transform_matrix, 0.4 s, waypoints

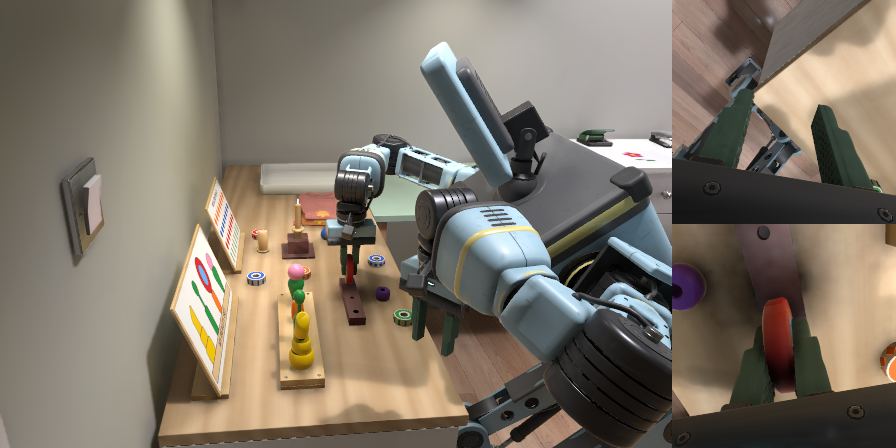R 427 -239 60, 0 0 -100, 100 2 0, 14. L 358 212 172, 0 1 -100, 62 -79 0, 44. Base. Camera 589 878 647, -10 -92 -39, -99 10 2
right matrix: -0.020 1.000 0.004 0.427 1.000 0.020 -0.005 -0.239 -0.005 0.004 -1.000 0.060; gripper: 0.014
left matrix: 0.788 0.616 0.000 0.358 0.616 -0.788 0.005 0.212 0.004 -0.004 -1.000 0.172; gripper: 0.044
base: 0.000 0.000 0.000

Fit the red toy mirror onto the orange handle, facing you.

right matrix: -0.020 1.000 0.006 0.427 1.000 0.020 -0.005 -0.239 -0.005 0.006 -1.000 0.075; gripper: 0.000
left matrix: 0.789 0.615 -0.002 0.358 0.615 -0.789 0.010 0.212 0.005 -0.009 -1.000 0.172
